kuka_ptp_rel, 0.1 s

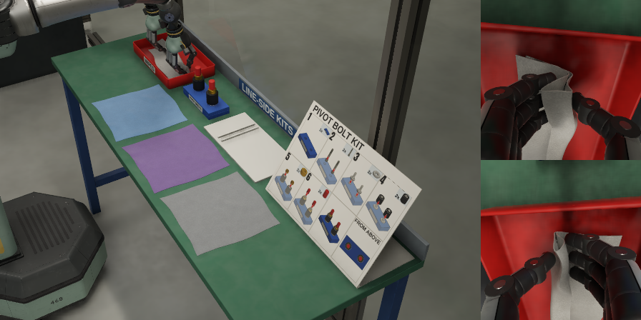R joints 97 11 -125 66 -55 10 -29, 681 -116 38, 18 1 -98, -98 2 -18, 14, tips 0 -15 144, 23 14 146, 0 16 147, -23 17 146. L joints 94 4 -123 57 -58 13 -32, 688 71 37, 16 0 -99, 99 -1 16, 14, tips 0 18 144, 23 -14 146, 0 -14 146, -23 -11 146. Torso joints 743. Base. Camera -166 -1887 1224, 40 65 -64, 85 -52 0

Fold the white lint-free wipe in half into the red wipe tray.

R: PTP_REL {A1 -0.07, A2 -0.27, A3 -0.10, A4 -0.72, A5 0.00, A6 0.38, A7 -0.31}
R: GRIP(31.3)
L: PTP_REL {A1 -0.09, A2 -0.36, A3 -0.15, A4 -0.87, A5 -0.02, A6 0.43, A7 -0.34}
L: GRIP(30.5)
